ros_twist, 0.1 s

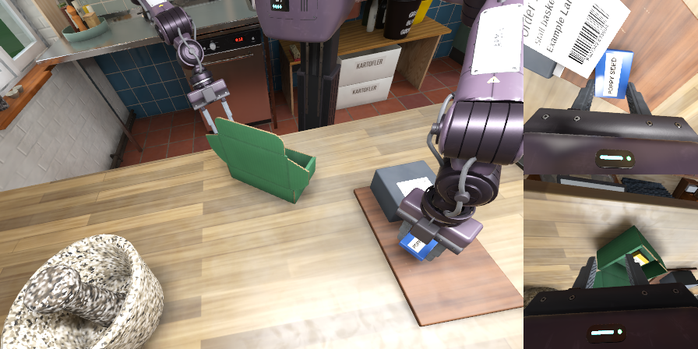R 462 -75 116, 23 45 -87, -80 60 10, 46. L 567 488 56, 4 2 -100, 36 93 3, 49. Base. Camera 874 376 566, -50 -41 -76, -51 85 -13

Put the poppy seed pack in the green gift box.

right_twist: {linear: {x: 0.000, y: 0.000, z: 0.000}, angular: {x: 0.00, y: 0.00, z: 0.00}}
right_gripper: {position: 0.046}
left_twist: {linear: {x: 0.044, y: 0.024, z: 0.036}, angular: {x: 0.13, y: -0.24, z: 0.00}}
left_gripper: {position: 0.041}
cmd_vel: {linear: {x: 0.000, y: 0.000}, angular: {z: 0.00}}
